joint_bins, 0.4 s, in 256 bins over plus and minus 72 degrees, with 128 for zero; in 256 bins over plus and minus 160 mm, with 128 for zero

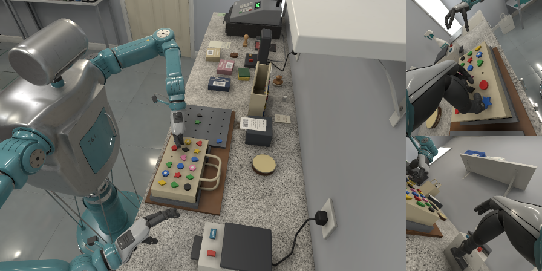R joints 8 95 -24 112 -141 -30 -140, 490 -316 154, 58 52 -63, 45 45 77, 96, tips 15 -12 123, 21 106 124, 4 106 125. L joints 110 39 -103 114 94 -45 5, 440 54 106, -1 1 -100, -34 94 2, 16, tips 17 -25 107, 17 -69 108, 6 -43 74. Torso joints 297. Base. Camera 654 -612 859, -12 69 -72, 99 17 0

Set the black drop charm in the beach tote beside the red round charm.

127 127 129 127 126 129 129 255 128 128 128 128 128 128 128 128 128 120 150 135 117 157 114 67 44 128 128 128 128 128 128 128 128 128 130 128 128 128
